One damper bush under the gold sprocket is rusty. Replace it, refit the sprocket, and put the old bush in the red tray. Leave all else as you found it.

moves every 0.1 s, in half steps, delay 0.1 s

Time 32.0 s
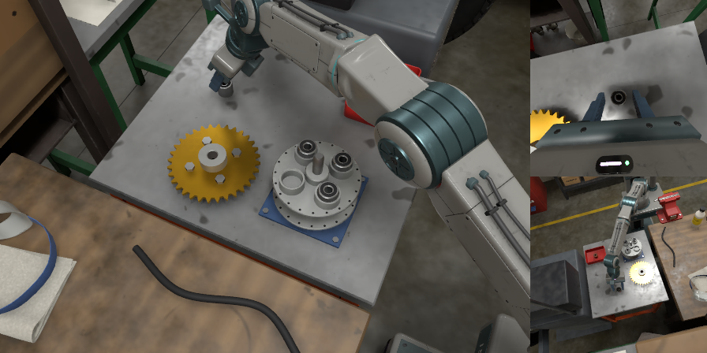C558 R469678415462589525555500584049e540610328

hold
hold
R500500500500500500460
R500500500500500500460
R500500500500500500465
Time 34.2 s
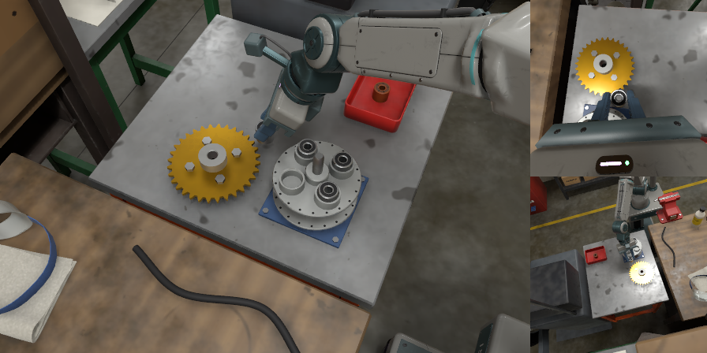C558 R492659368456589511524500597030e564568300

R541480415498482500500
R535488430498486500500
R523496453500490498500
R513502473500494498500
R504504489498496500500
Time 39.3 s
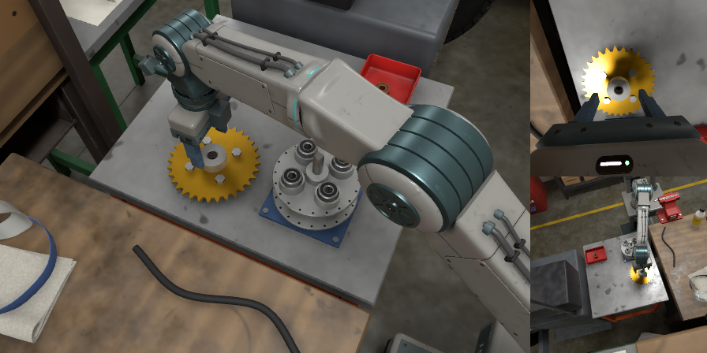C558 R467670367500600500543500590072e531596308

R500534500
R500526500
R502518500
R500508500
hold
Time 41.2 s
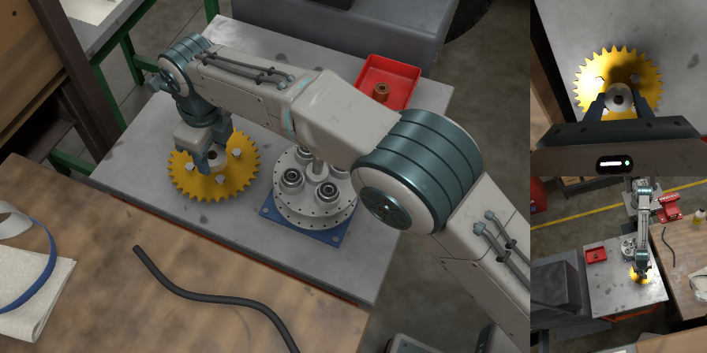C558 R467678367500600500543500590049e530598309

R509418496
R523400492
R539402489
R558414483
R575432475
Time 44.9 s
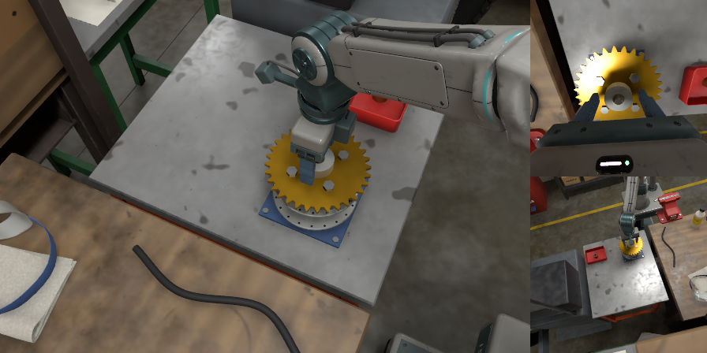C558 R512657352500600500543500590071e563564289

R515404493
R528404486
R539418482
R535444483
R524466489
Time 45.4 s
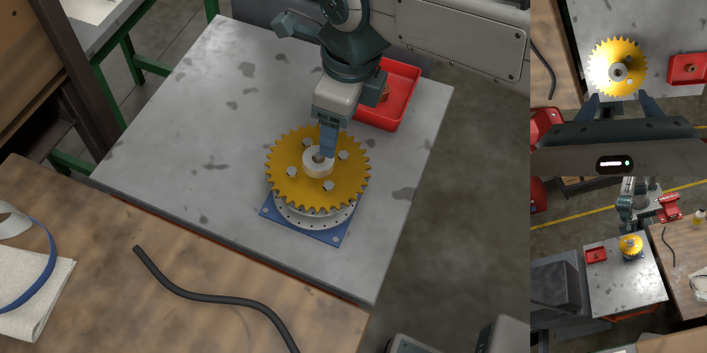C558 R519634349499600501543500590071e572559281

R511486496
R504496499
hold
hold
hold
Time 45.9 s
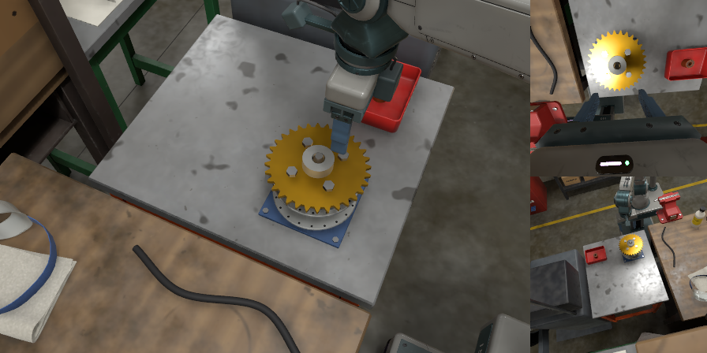C558 R521631348500600500543500590071e575558279

hold
hold
hold
hold
hold
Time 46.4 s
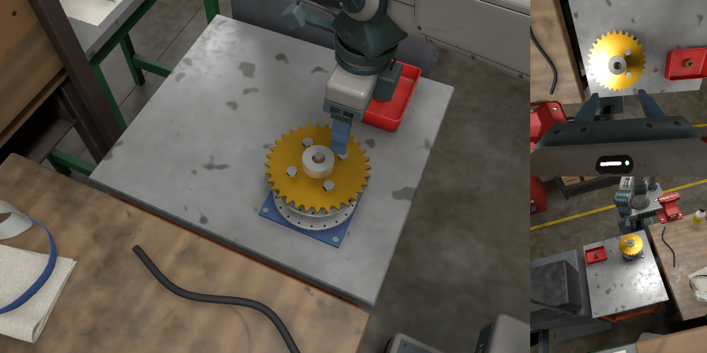C558 R521631348500600500543500590071e575558279

done
